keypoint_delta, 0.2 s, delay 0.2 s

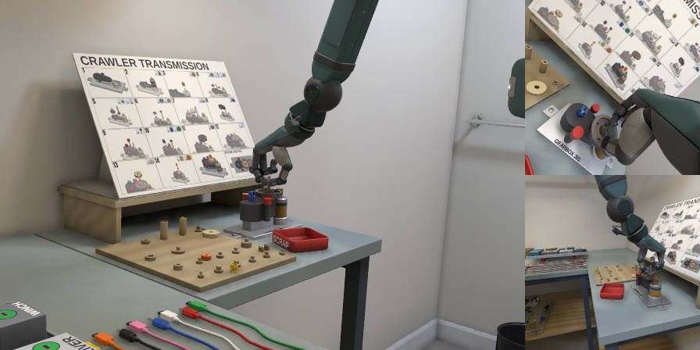R 25 245 1290, 0 100 1, -76 0 65, 0, tips 17 35 106, 19 54 108, 6 44 65. Base. Camera 336, 1 17 99, 100 -5 0

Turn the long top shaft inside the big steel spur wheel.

R491502483521496540516496533t500504498i500496498m500500498 B500500500
